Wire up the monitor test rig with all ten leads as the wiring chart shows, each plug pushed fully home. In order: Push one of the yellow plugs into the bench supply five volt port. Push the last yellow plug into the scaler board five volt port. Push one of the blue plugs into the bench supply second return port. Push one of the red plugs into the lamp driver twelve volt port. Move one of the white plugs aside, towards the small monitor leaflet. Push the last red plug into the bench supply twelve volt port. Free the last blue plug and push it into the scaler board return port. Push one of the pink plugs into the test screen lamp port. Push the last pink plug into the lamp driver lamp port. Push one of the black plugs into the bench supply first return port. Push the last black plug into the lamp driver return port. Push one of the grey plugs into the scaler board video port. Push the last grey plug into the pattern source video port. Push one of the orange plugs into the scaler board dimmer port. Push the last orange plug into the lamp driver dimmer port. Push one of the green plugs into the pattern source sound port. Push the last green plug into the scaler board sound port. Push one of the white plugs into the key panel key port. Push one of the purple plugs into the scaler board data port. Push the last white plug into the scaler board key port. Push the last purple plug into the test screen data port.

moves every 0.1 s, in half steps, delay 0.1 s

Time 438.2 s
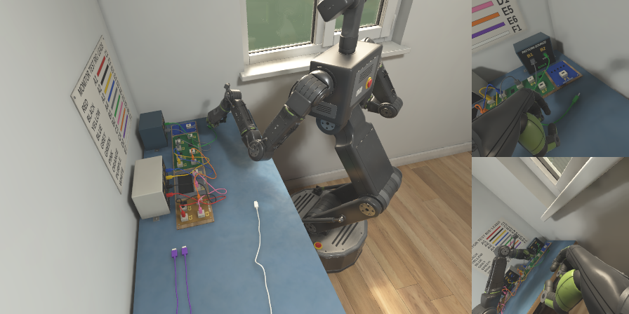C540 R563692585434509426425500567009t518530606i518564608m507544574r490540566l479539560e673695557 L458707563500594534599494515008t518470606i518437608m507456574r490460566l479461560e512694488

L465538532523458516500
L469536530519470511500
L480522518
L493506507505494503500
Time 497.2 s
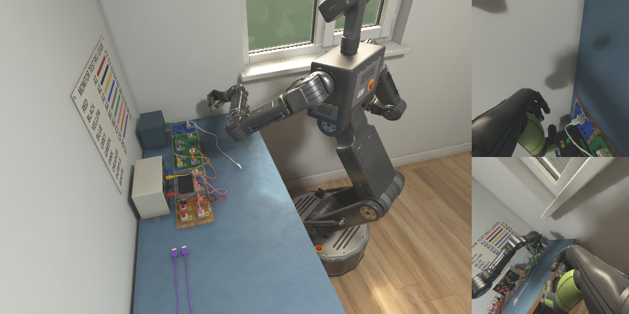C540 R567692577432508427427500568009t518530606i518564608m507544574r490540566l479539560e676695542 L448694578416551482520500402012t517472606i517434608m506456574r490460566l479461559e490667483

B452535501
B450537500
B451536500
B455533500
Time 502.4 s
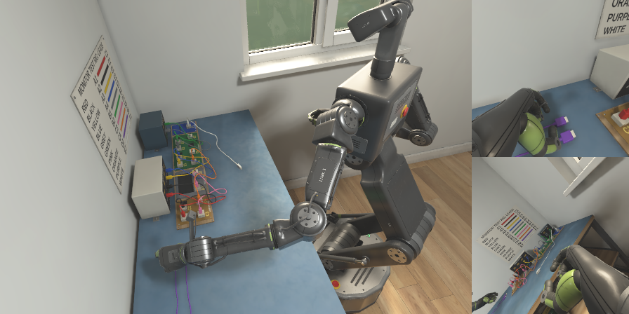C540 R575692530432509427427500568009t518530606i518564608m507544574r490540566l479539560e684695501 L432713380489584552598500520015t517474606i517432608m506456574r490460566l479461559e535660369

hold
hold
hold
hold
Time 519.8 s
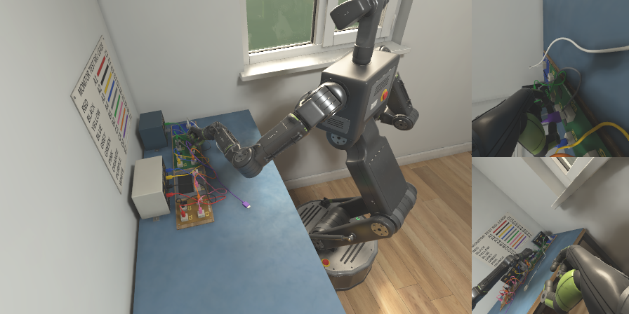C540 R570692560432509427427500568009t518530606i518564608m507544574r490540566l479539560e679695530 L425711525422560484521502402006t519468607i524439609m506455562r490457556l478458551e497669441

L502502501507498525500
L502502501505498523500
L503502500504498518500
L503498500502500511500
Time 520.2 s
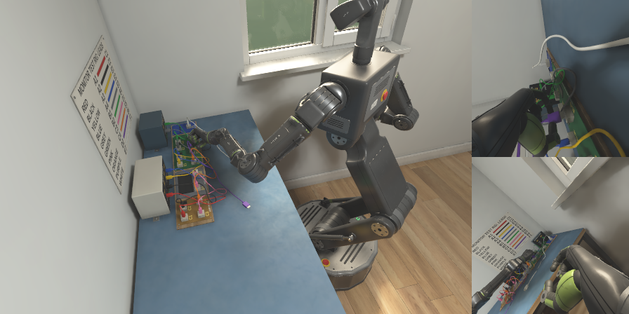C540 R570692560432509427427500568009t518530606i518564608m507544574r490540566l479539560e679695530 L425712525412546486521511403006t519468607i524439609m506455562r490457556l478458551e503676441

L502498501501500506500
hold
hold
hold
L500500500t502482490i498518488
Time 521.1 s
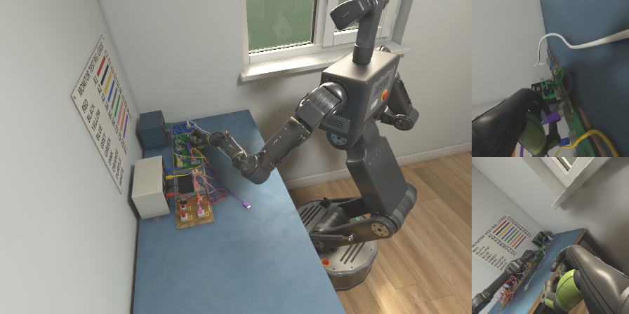C540 R570692560432509427427500568009t518530606i518564608m507544574r490540566l479539560e679695530 L425712525411544486521512403007t520469607i518439609m506455562r490457556l478458551e503678441

L503504500
L502504501
L500506503
hold
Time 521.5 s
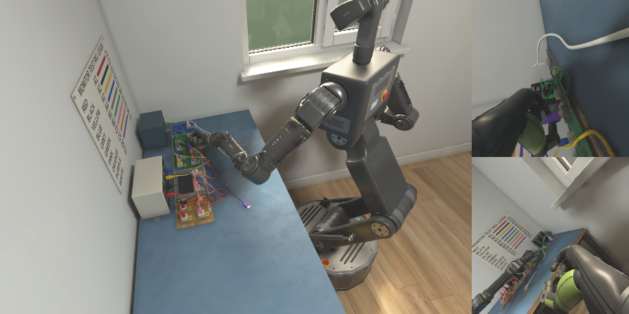C540 R570692560432509427427500568009t518530606i518564608m507544574r490540566l479539560e679695530 L425713525411544486521512403006t519468607i518439609m506455562r490457556l478458551e504678441

L502506501
hold
hold
L502500501
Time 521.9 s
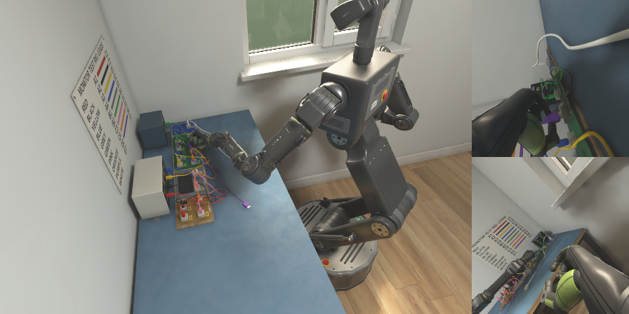C540 R570692560432509427427500568009t518530606i518564608m507544574r490540566l479539560e679695530 L425713525411544486521512403006t518468607i518438609m506455562r490457556l478458551e504678441

L502494501
L500490500
L499488502
hold
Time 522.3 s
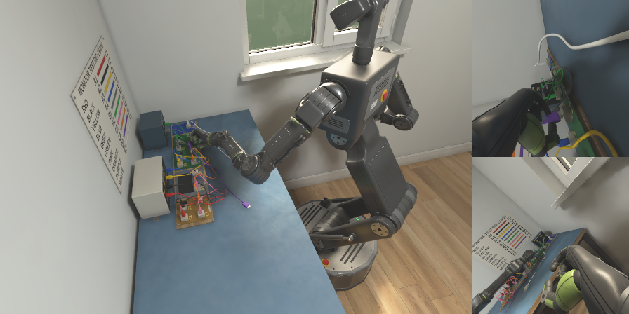C540 R570692560432509427427500568009t518530606i518564608m507544574r490540566l479539560e679695530 L425712525411544486521512403006t518468607i518439609m506455562r490457556l478458551e503678441

L502496501
hold
hold
L503500500494500498500
L503502500490500497500
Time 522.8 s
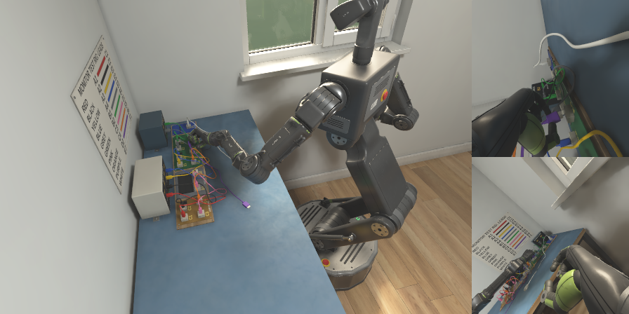C540 R570692560432509427427500568009t518530606i518564608m507544574r490540566l479539560e679695530 L425712525411544486521511403007t518468607i518438609m506455562r490457556l478458551e503677441

L503500500490500497500
L504500501490502497500
hold
L502498501498500499500
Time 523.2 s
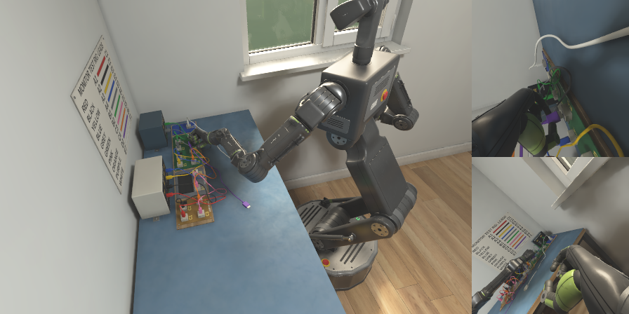C540 R570692560432509427427500568009t518530606i518564608m507544574r490540566l479539560e679695530 L425712525412544483520503402007t519468607i518438609m506455562r490457556l478458551e501675441

hold
hold
L503502502
L503504502
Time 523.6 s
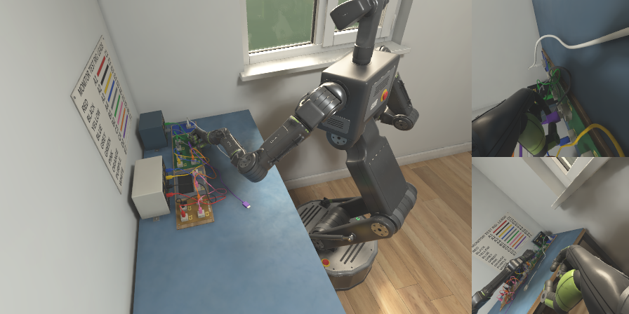C540 R570692560432509427427500568009t518530606i518564608m507544574r490540566l479539560e679695530 L425712525412545483521503402007t519468607i518438609m506455562r490457556l478458551e501675441

L502504501
L502504501
L502506501
L502508501
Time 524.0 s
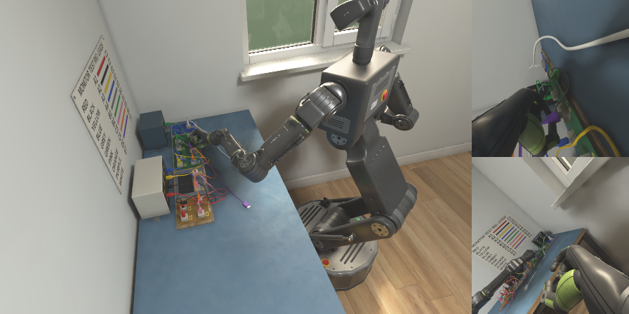C540 R570692560432509427427500568009t518530606i518564608m507544574r490540566l479539560e679695530 L425713525412545483521503402006t518468607i518439609m506455562r490457556l478458551e502676442

hold
hold
L503506500
hold
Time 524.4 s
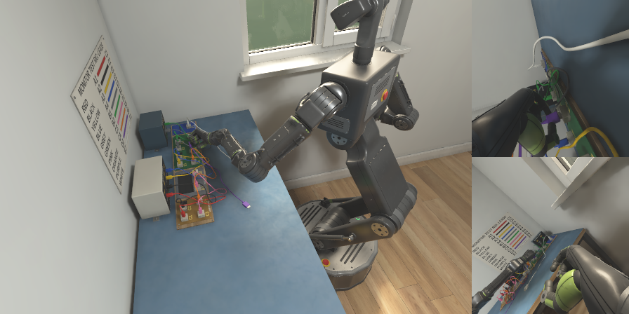C540 R570692560432509427427500568009t518530606i518564608m507544574r490540566l479539560e679695530 L425713525412545483521504402006t518468607i518438609m506455562r490457556l478458551e502676442

hold
L503510500
L504512501500500500500
L504516501
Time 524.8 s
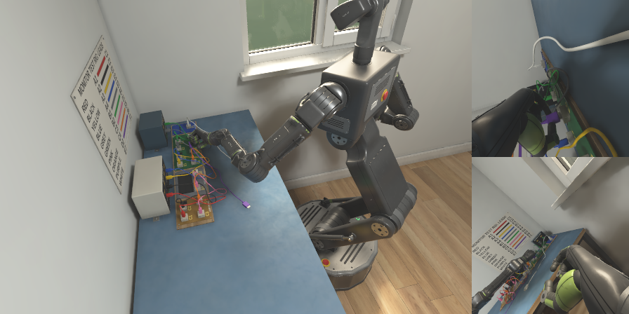C540 R570692560432509427427500568009t518530606i518564608m507544574r490540566l479539560e679695530 L426713525412544483521504402006t517468607i518438609m506455562r490457556l478458551e502676442

L504518501501500498500
L504520498501500498500
L504520498501500498500
L504522498
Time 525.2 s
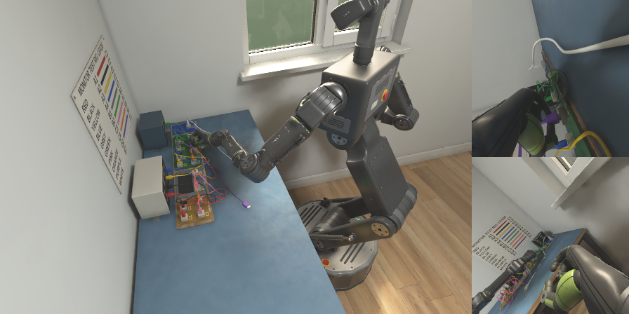C540 R570692560432509427427500568009t518530606i518564608m507544574r490540566l479539560e679695530 L426714526412544484520506402006t515468607i518438609m506455562r490457556l478458551e503677442

hold
L502520497
L501514498500500500500
hold
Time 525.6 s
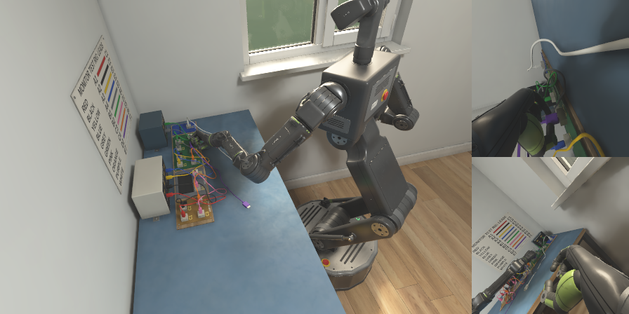C540 R570692560432509427427500568009t518530606i518564608m507544574r490540566l479539560e679695530 L426715526412544484520507402006t514468607i518438610m506455562r490457556l478458551e503678442

hold
L502516497
hold
L500510497493500495500
L498504499489500495500
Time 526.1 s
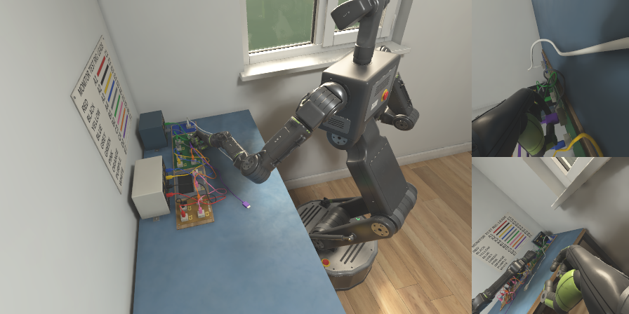C540 R570692560432509427427500568009t518530606i518564608m507544574r490540566l479539560e679695530 L426715526412544485520507402006t514468607i518438610m506455562r490457556l478458551e503678442

L498498499485498497500
L498492499485498497500
L498492499490500497500
hold
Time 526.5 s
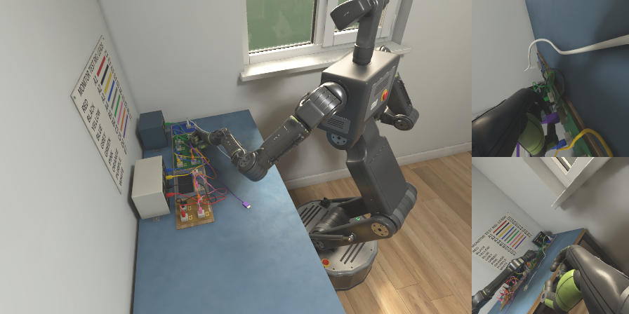C540 R570692560432509427427500568009t518530606i518564608m507544574r490540566l479539560e679695530 L426715525413545480521497402006t516468607i518438610m506455562r490457556l478458551e501676443

hold
hold
L500496500t503478487i505523484m500500501r500500501l500500501
L501498498t501488494i502512492m500501505r500500503
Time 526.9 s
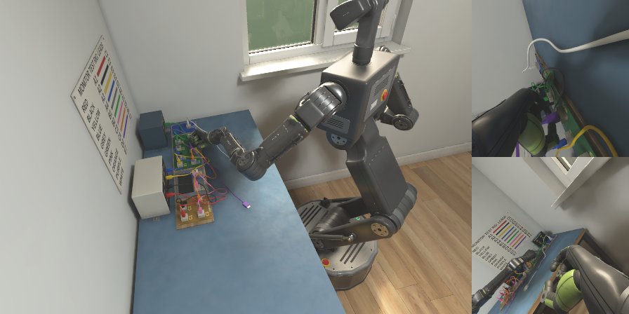C540 R570692560432509427427500568009t518530606i518564608m507544574r490540566l479539560e679695530 L426715525413545480521496402006t518468607i518438609m506455562r490457556l478458551e500675443

Lt500500498i500499497m500501509r500502507l501502504
Lt499506501i499494499m500499508r500503508l501503507
L503498502t499507501i499493499m500500506r500502506l501502506
L506496502t499506500i499494500m500500504r500501503
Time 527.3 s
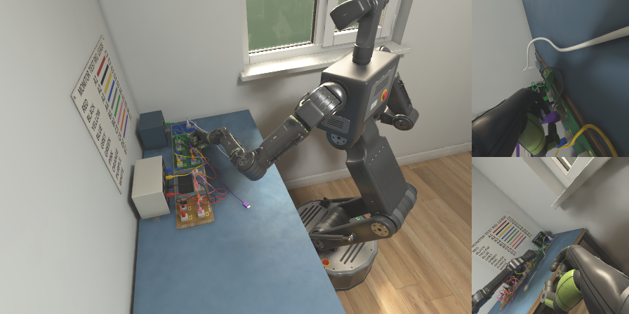C540 R570692560432509427427500568009t518530606i518564608m507544574r490540566l479539560e679695530 L426715525413545480521496402009t518470606i518436608m507456570r490459562l478460555e501675443

L510494503t500501499i500498500r500500502l500500502
L515490503
L523482506i500501500
L529478508
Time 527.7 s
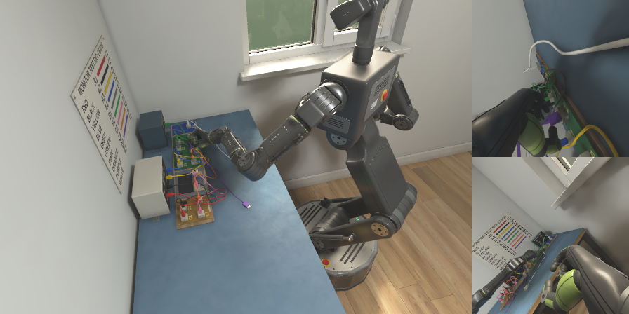C540 R570692560432509427427500568009t518530606i518564608m507544574r490540566l479539560e679695530 L428713526413545480521496402016t517475606i517431608m507456574r490460566l478461559e501675442

L521484505e496492495
hold
hold
hold
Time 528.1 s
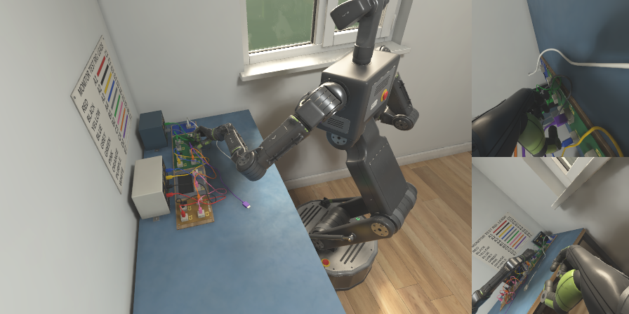C540 R570692560432509427427500568009t518530606i518564608m507544574r490540566l479539560e679695530 L431711526413545480521496402015t517474606i517431608m507456574r490460566l478461560e500674442

hold
L519480504
L537460507501500498500
L554438511504500488500
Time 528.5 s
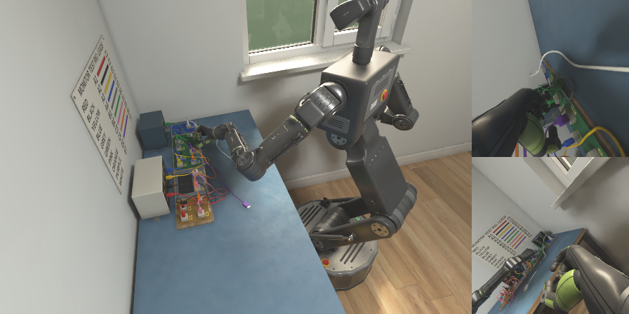C540 R570692560432509427427500568009t518530606i518564608m507544574r490540566l479539560e679695530 L434708527413545480521496402015t517474606i517432608m507456574r490460566l478461560e500674441

L565422512507498473500
L565418509511498454500
L558422504514500442500
L552428500515500437500
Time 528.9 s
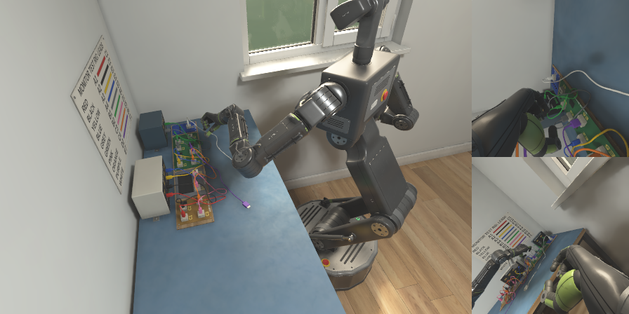C540 R570692560432509427427500568009t518530606i518564608m507544574r490540566l479539560e679695530 L447694529427566483520497402015t517474606i517432608m507456574r490460566l478461560e497668439

L546434498515498434500
L541438497516498433500
L540440496517498434500
L538442495516500436500
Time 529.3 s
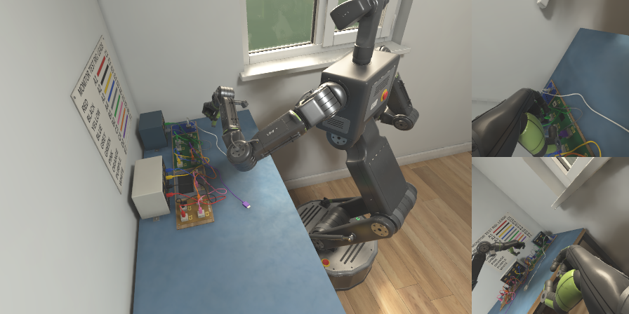C540 R570692560432509427427500568009t518530606i518564608m507544574r490540566l479539560e679695530 L459680528471595493520499402015t517474606i517432608m507456574r490460566l478461560e492658439

L538442495515500434500
L541442495515498434500
L543440494516498436500
L547436492515498437500
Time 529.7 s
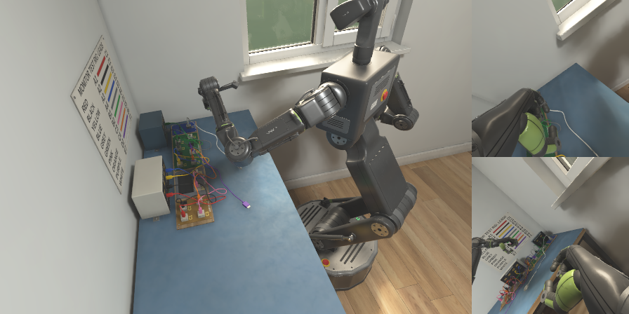C540 R570692560432509427427500568009t518530606i518564608m507544574r490540566l479539560e679695530 L468670527512599502520500402015t517474606i517432608m507456574r490460566l478461560e491656441

L552432493513500440500
L553436494508500457500
L547446496505500476500
L531466498
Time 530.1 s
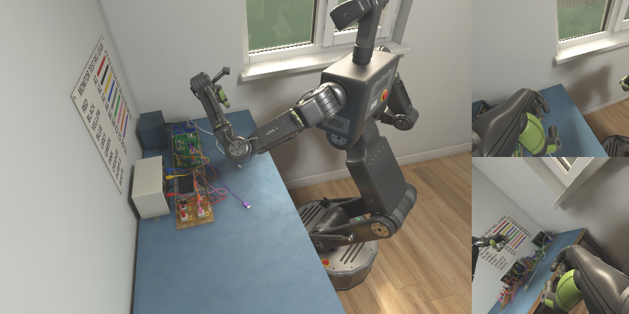C540 R570692560432509427427500568009t518530606i518564608m507544574r490540566l479539560e679695530 L480656526547588510521500402015t517474606i517432608m507456574r490460566l478461560e490655442

hold
hold
hold
hold
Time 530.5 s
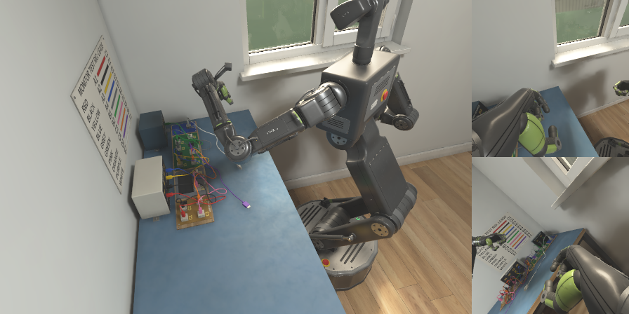C540 R570692560432509427427500568009t518530606i518564608m507544574r490540566l479539560e679695530 L482653525548587510521500402015t517474606i517432608m507456574r490460566l478461560e490654441

hold
B500500504
B500500512
B500500521
B500500528
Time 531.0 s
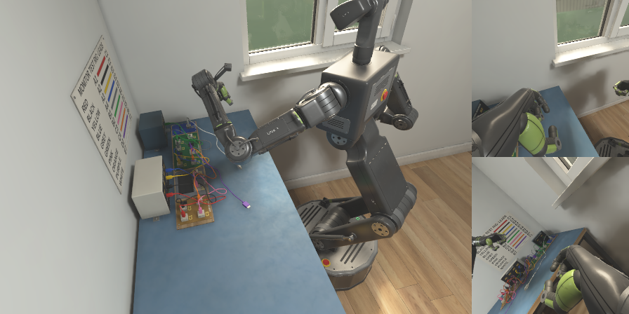C540 R568692559434509425425500566009t518530606i518564608m507544574r490540566l479539560e677695532 L482654523548587511523500403015t517474606i517432608m507456574r490460566l478461560e492655438

B500500536
B500500544
B500500552
B500500558
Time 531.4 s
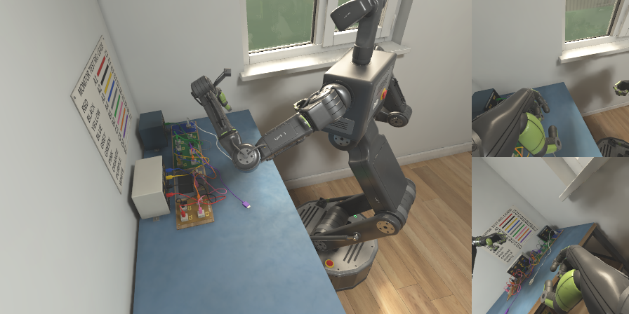C540 R562692555442509419419500559009t518530606i518564608m507544574r490540566l479539560e674695538 L480654510547587516532500405015t517474606i517432608m507456574r490460566l478461560e497654428

B500500563
B500500569
B500500574
B500500577
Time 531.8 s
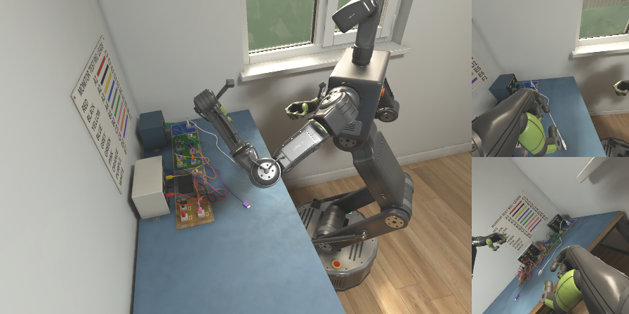C540 R551692544460509409408500540009t518530606i518564608m507544574r490540566l479539560e662695554 L480654483542587526552500414015t517474606i517432608m507456574r490460566l478461560e517655404

B500500580
B500500582
B500500583
B500500583
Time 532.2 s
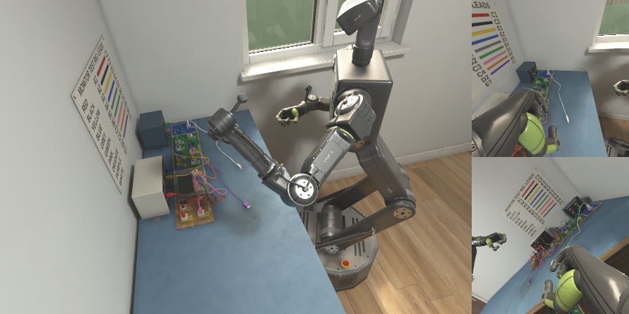C540 R541692529483509402401500517009t518530606i518564608m507544574r490540566l479539560e646695565 L487654453535587535571500429015t517474606i517432608m507456574r490460566l478461560e543655385

B500500583
B500500582
B500500580
B500500577
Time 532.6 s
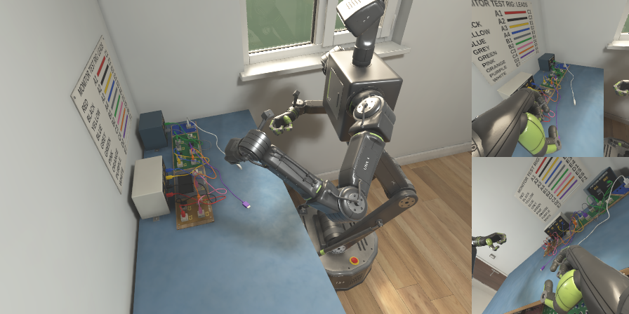C540 R536692514505509401400500495009t518530606i518564608m507544574r490540566l479539560e633695571 L499654428527587542584500446015t517474606i517432608m507456574r490460566l478461560e565655375

B500500572
B500500567
B500500562
B500500556
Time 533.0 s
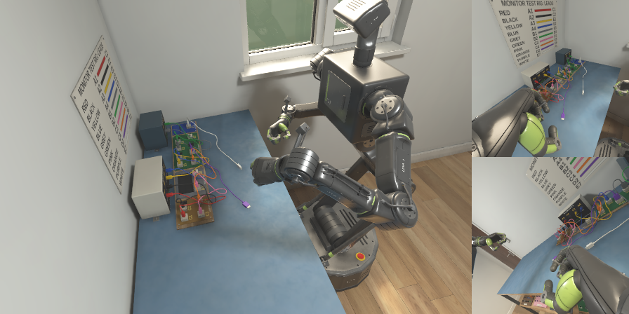C540 R534692497529509405404500471009t518530606i518564608m507544574r490540566l479539560e612695576 L519654404516587547595500468015t517474606i517432608m507456574r490460566l478461560e598655368

B500500549
B500500542
B500500535
B500500526
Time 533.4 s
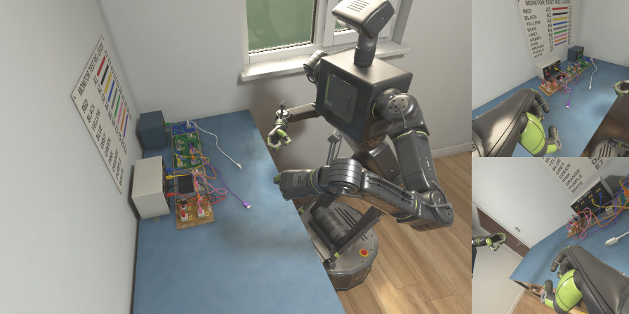C540 R534692486542509410409500458009t518530606i518564608m507544574r490540566l479539560e602695576 L533654392509587549598500482015t517474606i517432608m507456574r490460566l478461560e615655368

B500500518
B500500510
hold
hold
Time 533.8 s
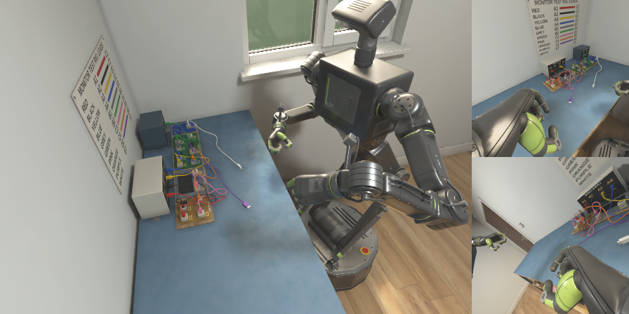C540 R535692483546509412411500454009t518530606i518564608m507544574r490540566l479539560e599695576 L538654389506587549599500487015t517474606i517432608m507456574r490460566l478461560e620655368

hold
R477506511505500503500t500497500i500502500
R453514521511498508500
R426522531524498515500
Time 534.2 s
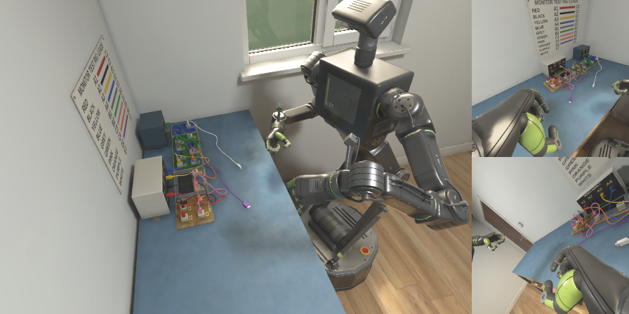C540 R530694485546514412412499453011t518528606i518565608m507544574r490540566l479539560e594696577 L538654389506587549599500487015t517474606i517432608m507456574r490460566l478461560e620655368

R409526538535498520500
R398528543545496527500
R394528542551494531500
R395530541556494532500
